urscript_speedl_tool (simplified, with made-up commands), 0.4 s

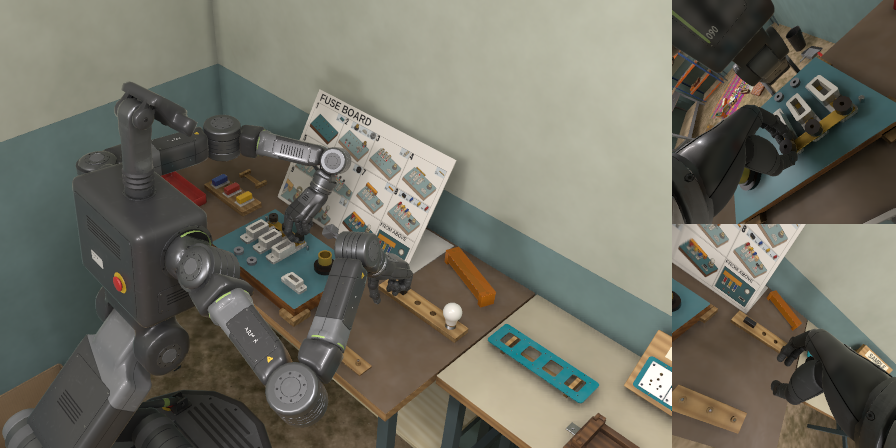R 117 1101 1158, 0 100 0, 74 0 67, 31, tips 15 24 124, 23 69 125, 6 70 125, -10 40 66, -22 39 60. L -83 1197 1484, 0 100 0, 79 0 61, 19, tips 19 -30 125, 24 -64 126, 7 -65 125, -10 -43 56, -22 -42 51. Base. Camera 1272, 1 62 79, 100 -1 0

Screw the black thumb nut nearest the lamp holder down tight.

right: speedl(in_tool([0.000, 0.001, 0.001, 0.00, 0.00, 0.00]), a=5)
right: rq_move(173)
right: set_thumb([0.000, 0.000, 0.000])
right: set_index([0.000, 0.000, 0.000])
right: set_middle([0.000, 0.000, 0.000])
right: set_ring([0.000, 0.000, 0.000])
right: set_little([0.000, 0.000, 0.000])
left: speedl(in_tool([0.002, 0.002, -0.010, 0.00, -0.01, -1.67]), a=5)
left: rq_move(181)
left: set_thumb([-0.001, 0.015, 0.001])
left: set_index([0.001, -0.014, 0.001])
left: set_middle([-0.001, -0.015, 0.001])
left: set_ring([0.000, 0.000, 0.000])
left: set_little([0.000, 0.000, 0.000])
set_base([0.000, 0.000, 0.000])
